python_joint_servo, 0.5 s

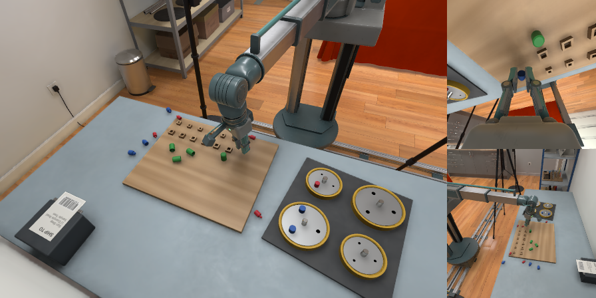R joints 8 91 212 216 3 -100 -160, 894 -100 57, -16 8 -98, -46 -89 0, 14. Torso joints 628. Base. Camera 1369 97 633, -58 -32 -75, -41 91 -7
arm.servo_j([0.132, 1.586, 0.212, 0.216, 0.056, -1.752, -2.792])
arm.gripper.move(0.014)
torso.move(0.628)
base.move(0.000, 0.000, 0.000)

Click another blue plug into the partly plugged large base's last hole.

arm.servo_j([-0.065, 1.589, 0.186, 0.190, -0.234, -1.283, -2.478])
arm.gripper.move(0.000)
